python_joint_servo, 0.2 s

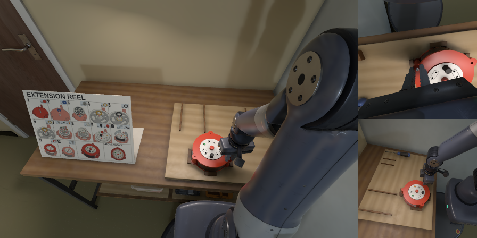R joints 4 22 123 0 35 167, 337 -20 881, 0 0 -100, -16 99 0, 14. Torso joints 491. Base. Camera 16 159 1511, 62 5 -78, 7 -100 0
arm.servo_j([0.071, 0.380, 2.145, -0.005, 0.615, 2.912])
arm.gripper.move(0.014)
torso.move(0.491)
base.move(0.000, 0.000, 0.000)

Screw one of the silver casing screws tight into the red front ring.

arm.servo_j([0.073, 0.381, 2.143, -0.006, 0.615, 2.915])
arm.gripper.move(0.023)
